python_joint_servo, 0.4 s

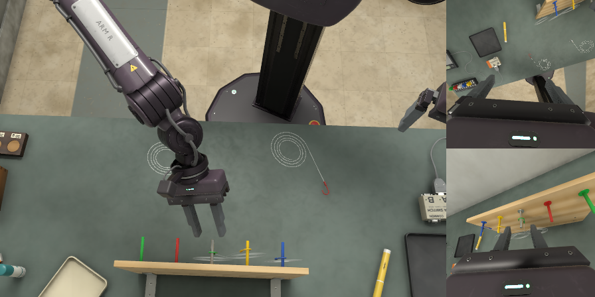R joints 90 29 -105 97 -28 -19 134, 600 53 227, 55 52 -66, 37 -85 -37, 41. L joints 7 141 15 117 -80 55 126, 359 335 468, 0 0 -100, 0 -100 0, 110. Torso joints 795. Camera 700 132 1028, -31 -15 -94, -43 90 0
right.servo_j([1.571, 0.509, -1.829, 1.693, -0.496, -0.336, 2.342])
right.gripper.move(0.041)
left.servo_j([0.120, 2.468, 0.263, 2.038, -1.390, 0.956, 2.203])
left.gripper.move(0.110)
torso.move(0.795)

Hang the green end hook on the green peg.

right.servo_j([1.562, 0.490, -1.826, 1.654, -0.491, -0.320, 2.333])
left.servo_j([0.122, 2.468, 0.264, 2.039, -1.391, 0.957, 2.203])
